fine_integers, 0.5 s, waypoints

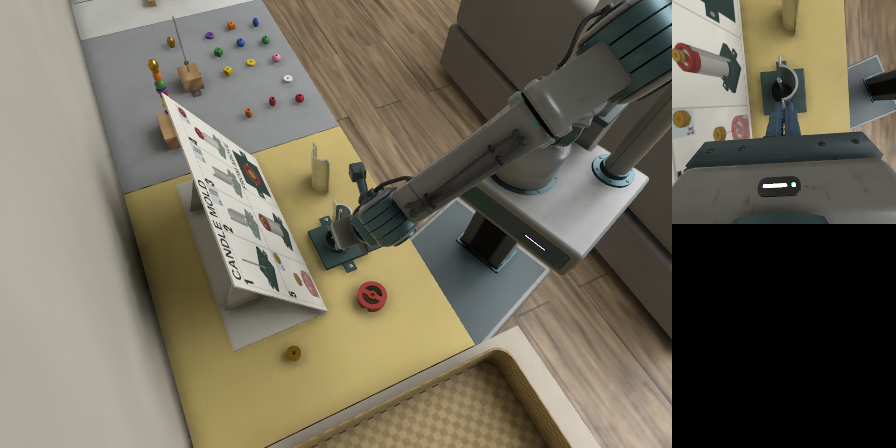R 473 -125 114, -15 -43 -89, -94 33 0, 2. Camera 824 162 873, -38 -35 -85, -72 69 4
47304,-12497,11447,15798,-22217,3840,215

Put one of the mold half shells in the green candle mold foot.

47298,-12505,11247,15854,-22304,3808,1414
